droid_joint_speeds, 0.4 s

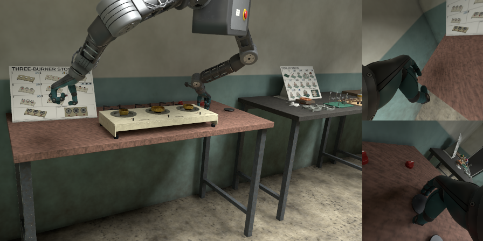R joints -24 39 -4 88 2 -78 121, 249 -563 15, 0 0 -100, -27 -96 0, 72, tips 15 3 125, 24 90 125, 6 90 126, -10 40 66. L joints 28 70 -62 107 21 -53 82, 485 398 177, 0 -1 -100, -92 -39 0, 18, tips 17 -24 106, 17 -71 107, 6 -43 74, -10 -40 66. Torso joints 588. Base. Camera -439 1311 490, 39 -88 -27, -90 -42 6

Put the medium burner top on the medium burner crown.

[0.00, 0.00, 0.00, 0.00, 0.00, 0.00, 0.00, 0.38, 0.000, 0.017, 0.000, 0.000, -0.022, 0.000, 0.000, -0.022, 0.000, 0.000, 0.000, 0.000, 0.00, 0.00, 0.00, 0.00, 0.00, 0.00, 0.00, 0.81, 0.000, 0.000, 0.000, 0.000, 0.000, 0.000, 0.000, 0.000, 0.000, 0.000, 0.000, 0.000, 0.000, 0.000, 0.000, 0.000]
